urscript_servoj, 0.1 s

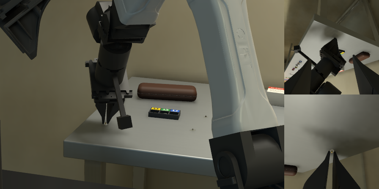R joints 40 28 103 11 99 11, 443 -1 13, 57 28 -77, -44 90 0, 7. L joints 24 -8 108 47 71 -23, 346 129 165, 34 -51 -79, 80 59 -4, 75. Camera -463 -260 332, 94 19 -27, 21 -98 5
servoj([0.6992, 0.4808, 1.7959, 0.1925, 1.7258, 0.1954]) # right
rq_move(233) # right
servoj([0.4184, -0.1471, 1.8911, 0.8190, 1.2329, -0.4018]) # left
rq_move(0) # left

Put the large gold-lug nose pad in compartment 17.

servoj([0.6992, 0.4788, 1.7819, 0.2206, 1.7266, 0.1961]) # right
rq_move(255) # right
